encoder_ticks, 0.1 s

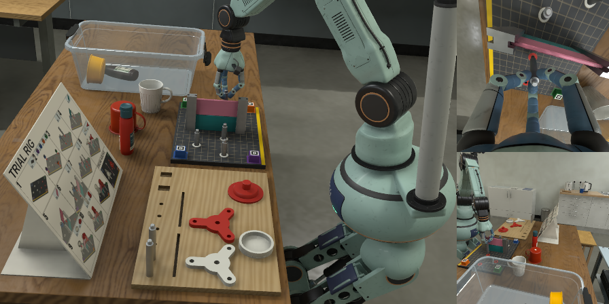R joints 42 26 100 10 47 -34, 355 -329 125, 0 1 -100, 97 -26 0, 10, tips 0 -11 146, 14 8 146, -11 6 146. Torso joints 204. Base. Camera 416 1236 862, -5 -85 -52, -100 0 8
2525,2342,3189,2166,2584,1666,10,0,-11,146,14,8,146,-11,6,146,204,0,0,2048

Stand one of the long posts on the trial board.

2523,2344,3195,2166,2571,1666,0,0,1,140,-3,-2,137,4,-1,137,204,0,0,2048
